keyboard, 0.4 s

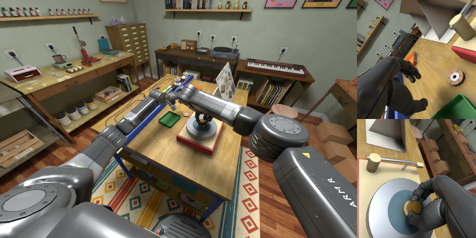R 129 449 468, 0 100 0, 92 0 40, 22, tips 15 29 124, 24 65 125, 6 66 125, -9 41 58, -21 41 52. L -10 491 680, 11 91 39, -67 36 -64, 43, tips 15 -18 124, 24 -76 126, 6 -76 125, -10 -40 66, -21 -40 59. Base. Camera 577, 0 68 73, 100 0 0

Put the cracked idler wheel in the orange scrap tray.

R> d1 s1 q40 z7 thumb 0 -5 1 index 0 4 1 middle 0 5 1 little 0 -1 1 L> d1 r1 s1 x1
